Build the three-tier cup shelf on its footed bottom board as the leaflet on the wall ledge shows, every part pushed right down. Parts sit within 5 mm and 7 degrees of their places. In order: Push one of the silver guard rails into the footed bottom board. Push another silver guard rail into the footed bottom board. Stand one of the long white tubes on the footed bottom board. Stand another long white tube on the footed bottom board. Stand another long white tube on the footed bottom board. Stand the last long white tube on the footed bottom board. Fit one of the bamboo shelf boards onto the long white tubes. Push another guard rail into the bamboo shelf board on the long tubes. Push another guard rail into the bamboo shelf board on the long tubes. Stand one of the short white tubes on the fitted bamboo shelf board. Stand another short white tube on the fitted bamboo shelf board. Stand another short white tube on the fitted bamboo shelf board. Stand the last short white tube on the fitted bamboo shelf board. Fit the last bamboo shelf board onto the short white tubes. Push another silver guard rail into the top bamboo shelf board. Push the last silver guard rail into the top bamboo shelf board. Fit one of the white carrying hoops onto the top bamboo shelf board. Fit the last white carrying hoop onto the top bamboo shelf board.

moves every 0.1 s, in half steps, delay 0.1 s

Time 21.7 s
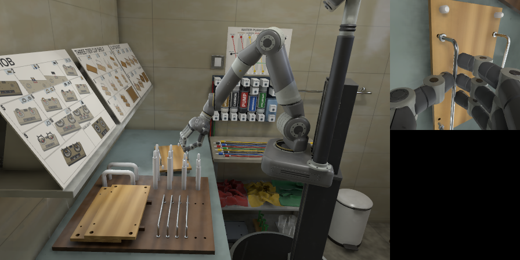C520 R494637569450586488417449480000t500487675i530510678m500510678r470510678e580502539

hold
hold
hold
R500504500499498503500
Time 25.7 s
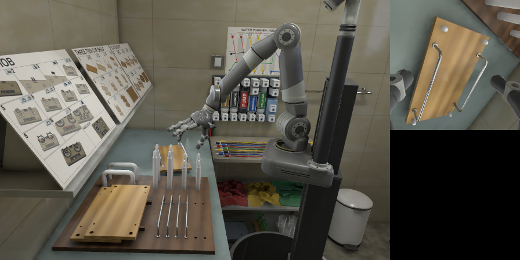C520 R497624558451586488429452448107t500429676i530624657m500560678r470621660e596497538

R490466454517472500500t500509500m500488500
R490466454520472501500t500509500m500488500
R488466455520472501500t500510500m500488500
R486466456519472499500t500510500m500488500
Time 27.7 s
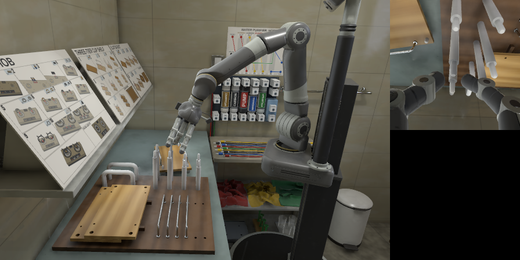C520 R484605517457590499501500400022t500474675i530621660m500519677r470624658e600496531

R494514500
R488526503i500503497
R484530502i500501499
R486526502
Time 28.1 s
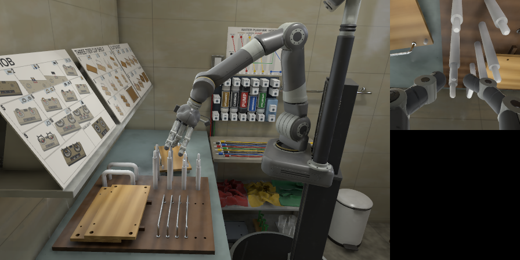C520 R482609518457590500501500400023t500475676i530625657m500522678r470624657e597497530

R487526501
R489524500
R494514500
hold
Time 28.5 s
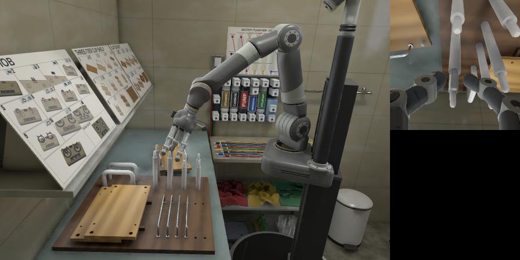C520 R479615518457590499501500400023t500475676i530625657m500522678r470624657e591498528

hold
hold
Rt500504500m500496500
Rt500505500m500495500
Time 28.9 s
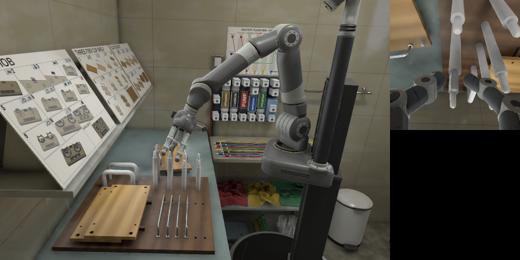C520 R479615518457590499501500400023t500475676i530625657m500522678r470624657e591498528

Rm500495500
Rt500505500m500495500
Rt500505500m500495500
Rm500495500
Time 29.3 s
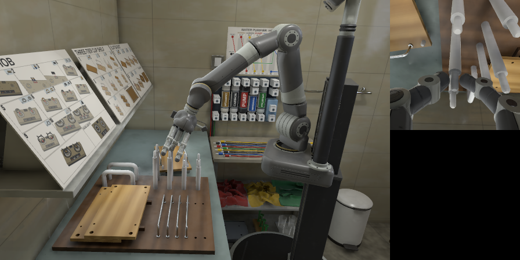C520 R479615518457590499501500400012t500481676i530625657m500516678r470624657e591498528

Rt500505500m500495500
Rt500502499i500499501m500496498
Rt500505498i500495504m500491496r500497502
Rt500508496i500493506m500486493r500493506
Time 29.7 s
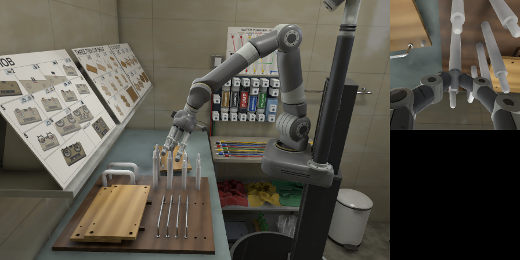C520 R479615518457590499501500400007t500483676i530625657m500514678r470624658e591498528

R500496500i500493506r500493506
R501470502t500509496i500492506m500485494r500492506
R497446510501502502500i500492506m500486494r500492506
R491446541501506502500i500492506r500492506
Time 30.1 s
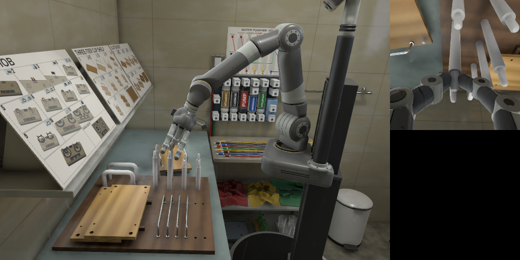C520 R479610518456590500501500400005t500484675i530615665m500513678r470615665e593498528

R482462572502510499500i500492505r500492505
R477476593502514499500i500492505
R476482600503514501500i500493504e486502502
R477486602503514501500i500493504r500495503
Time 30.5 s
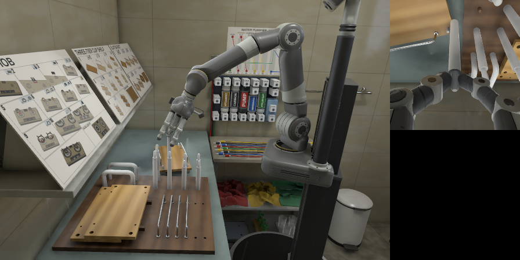C520 R475603535456590504492501400005t500484675i530606671m500513678r470606671e595497531

R474488601503514501500r500494503
R474490606504514500500
R475490603503514501500i500497501r500496502
R472492602501516502500r500496502
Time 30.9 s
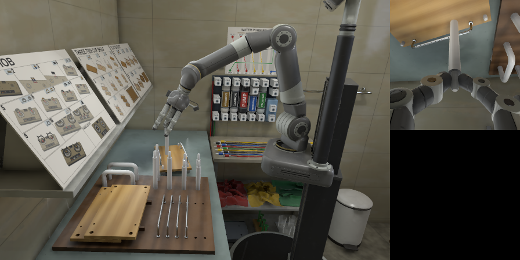C520 R469600558457590510482503402005t500484675i530600674m500513678r470600674e589499532

R470492601501514502500i500497501
R468494602501514502500i500497501
R466494602501514502500
R463494599498514501500
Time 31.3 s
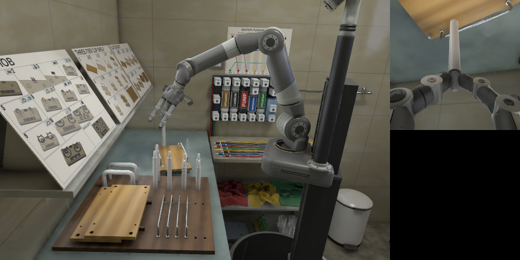C520 R463598581458589515471503404005t500484675i530596676m500513678r470596676e579502536

R461492596496514502500
R458498584493514503500
R460508566490512502500
R475526538e460528518
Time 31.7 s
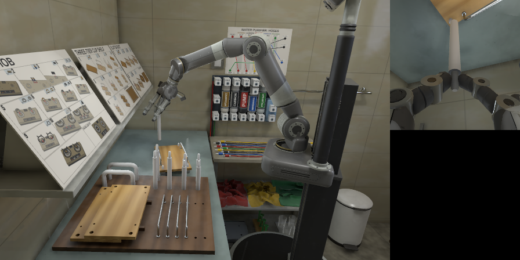C520 R454598601459590515461498408005t500484675i530595676m500513678r470596676e567508543

R492536512
R501524497501500502500
hold
hold
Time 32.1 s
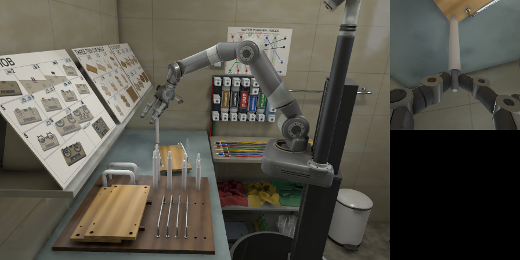C520 R452604604459590514460496409005t500484675i530595676m500513678r470596676e561513545

hold
R502508499
R502518499
R500524500501500502500
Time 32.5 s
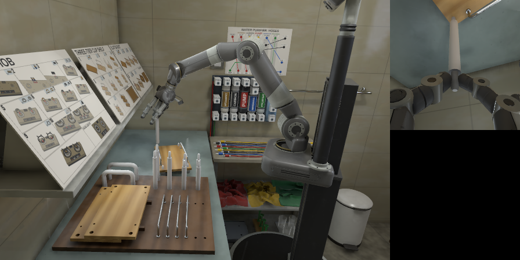C520 R452605603459590514460496409005t500484675i530595676m500513678r470596676e561512545

R500524500
R500524500
R500522500
R500512500
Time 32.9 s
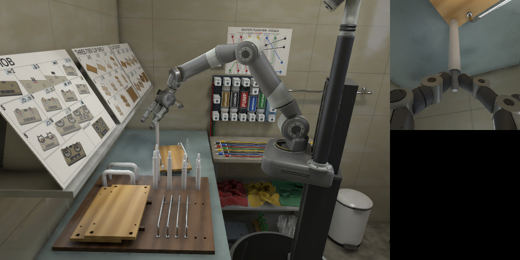C520 R452610604459590514460496409005t500484675i530595676m500513678r470596676e560513546

hold
R502502499
hold
Rt500506498m500489496r500499500
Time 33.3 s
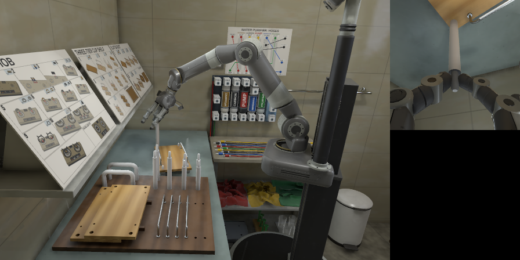C520 R452611604458590515460496409005t500484675i530595676m500513678r470596676e560513546

Rt500502499m500496499
R500500500t500499500m500501500r500501500
Rt500498500m500502500r500501500
Rt500497500m500503500
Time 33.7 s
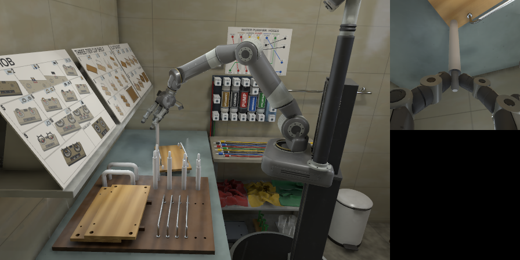C520 R452611603458590515460496409008t500483675i530595676m500514678r470596676e560513546

Rt500496500m500504500
R500494500t500493500i500514493m500507500r500514492
R500470500t500495500i500520489r500517490
R501446491499498498500i500522486r500516490
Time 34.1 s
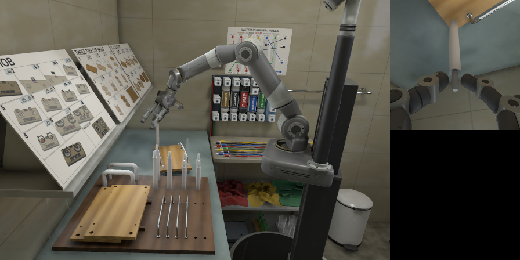C520 R452610603459590514460496409019t500478675i530603673m500520678r470603672e560513546

R507446463499494498500i500515489r500514490
R510460433500490496500i500510492r500512491
R513472415500488496500i500506495r500509493
R514480406500488496500
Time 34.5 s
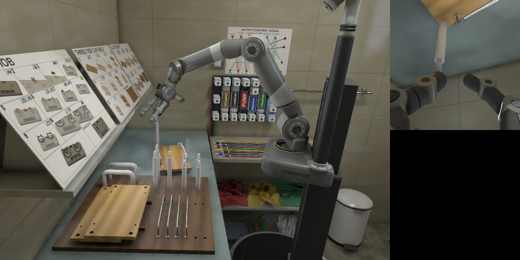C520 R453600593459591512465497406023t500476675i530622659m500522678r470622660e565510543

R517488404500488494500i500502498r500502498e527482465
R517494404500486494500e525486466
R517498404500486494500
R518498406500486494500
